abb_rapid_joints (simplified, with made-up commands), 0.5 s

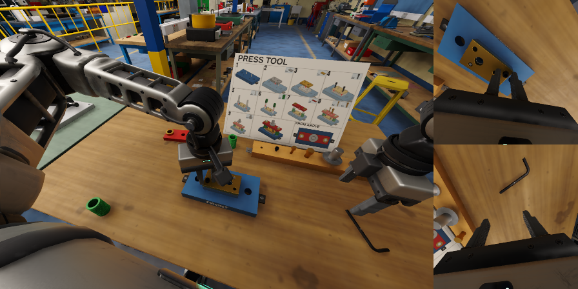R joints 82 59 -78 124 90 -97 -29, 360 -220 93, 0 0 -100, -100 -5 0, 72. L joints 99 40 -102 132 -89 81 121, 302 116 69, 0 0 -100, -50 86 0, 22. Torso joints 415. Base. Head 19 46. Camera 116 26 409, 66 22 -72, 32 -95 0
T_ROB_R: MoveAbsJ [82.2,59.4,-78.1,123.9,89.7,-96.5,-28.6], v10, fine, tool0;
T_ROB_R: g_MoveTo 71.6;
T_ROB_L: MoveAbsJ [98.9,40.3,-101.7,132.2,-88.9,81.4,121.3], v10, fine, tool0;
T_ROB_L: g_MoveTo 21.6;
Set_torso [415.0];
Set_base [0.0,0.0,0.0];
Set_head [18.8,45.9];

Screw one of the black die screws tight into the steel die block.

T_ROB_L: MoveAbsJ [99.1,40.3,-101.9,132.2,-88.7,81.2,142.0], v10, fine, tool0;
T_ROB_L: g_MoveTo 0.0;
Set_head [18.9,45.8];
